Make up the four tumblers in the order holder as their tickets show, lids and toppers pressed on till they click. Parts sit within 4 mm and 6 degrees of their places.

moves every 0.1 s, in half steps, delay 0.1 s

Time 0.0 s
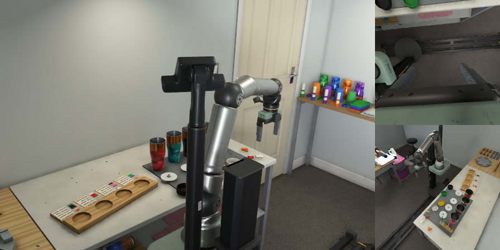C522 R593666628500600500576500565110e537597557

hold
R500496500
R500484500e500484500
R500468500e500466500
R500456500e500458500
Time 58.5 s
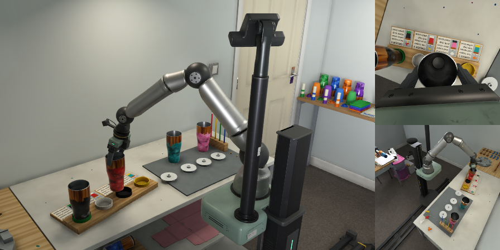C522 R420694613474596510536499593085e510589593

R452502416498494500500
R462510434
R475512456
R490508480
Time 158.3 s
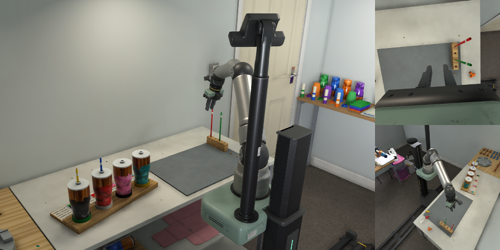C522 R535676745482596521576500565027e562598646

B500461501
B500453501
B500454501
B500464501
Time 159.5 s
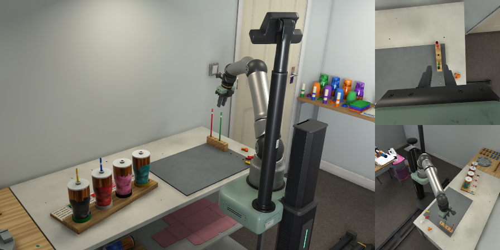C522 R553676761482596521576500566027e580598662

R506544499500502500500
R506554499
R504550499
R502546500
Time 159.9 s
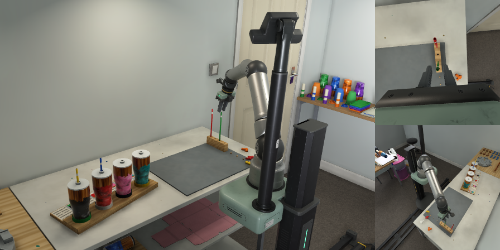C522 R554685761482596521576500565027e581599664

R500540500
R498522498
R500506500
R500500500
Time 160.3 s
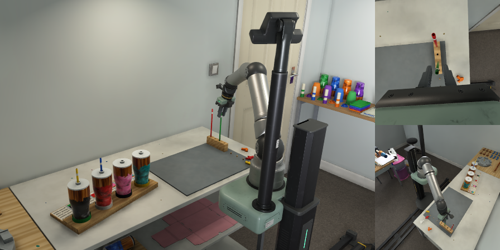C522 R554692761482596521576500565027e581602666

R500500500500500500481
hold
hold
hold
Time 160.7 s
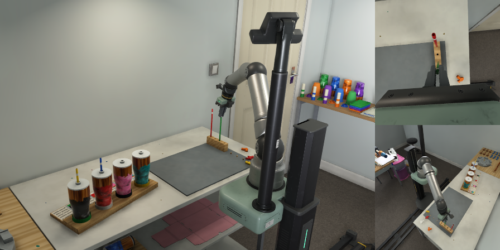C522 R554692761482596521576500565008e581602666

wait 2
R500470500
R498440498
R487422486
R474422473
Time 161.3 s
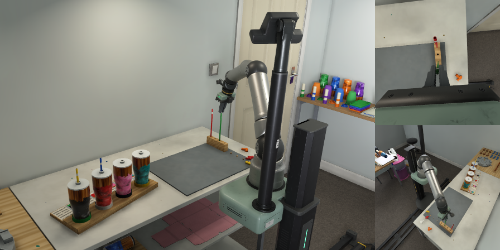C522 R554683760482596521576500565008e581599664

R453436448500496500500
R437456431500494500500
R429468422500494500500
R429472421498494500500
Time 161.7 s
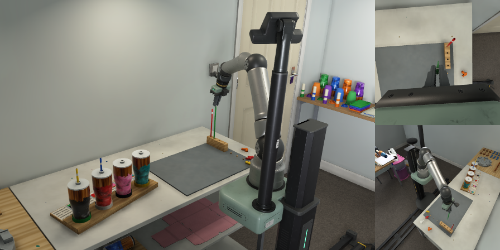C522 R542670748481596521574500567008e578590654

R429472422498494500500
R427472423500494500500
R427472421500494500500
R427472421498494500500
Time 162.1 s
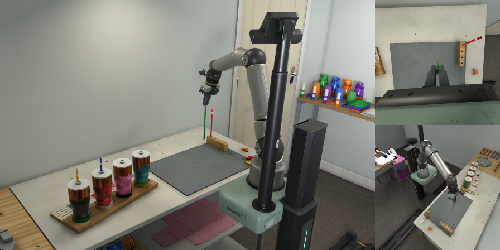C522 R526664730480596520571500570008e573581641

R427474423498494500500
R429474422500494500500
R429474421500494500500
R429472421500494500500
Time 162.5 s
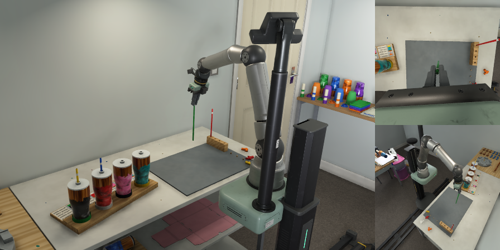C522 R508657711479596519568500574008e569575628

R427472423500494498500
R427474421498494500500
R427474423498494500500
R429474422500494500500
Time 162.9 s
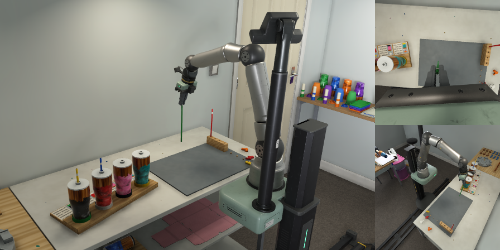C522 R492651693479596518564500577008e567573621

R427472421500494500500
R427472421500494500500
R429472422500494500500
R429474422500494500500
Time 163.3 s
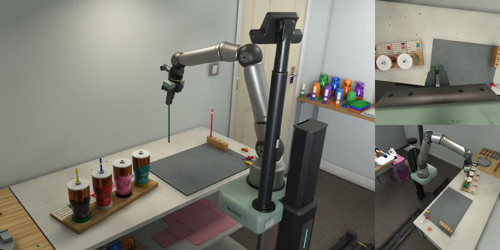C522 R478646678478596517561500579008e564573617

R427474421498494500500
R427474421498494500500
R427474421500494500500
R429472422500494502500
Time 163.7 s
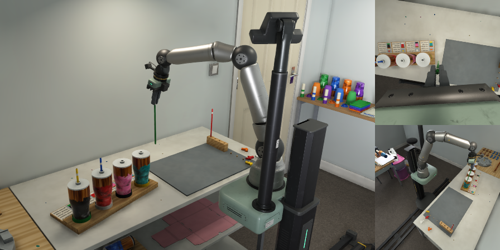C522 R460639658478596516557500582008e556575614

R427474423500494502500
R427474423500494500500
R427478421500492500500
R427480421500492500500
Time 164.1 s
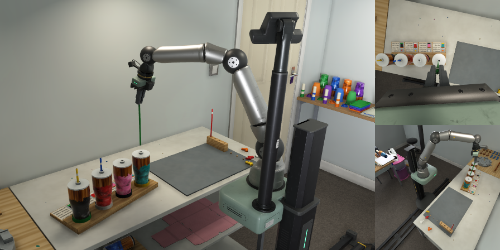C522 R443634641477596515553500585008e545579612

R426488419500494500500
R429500422500494500500
R450516443
R471526467
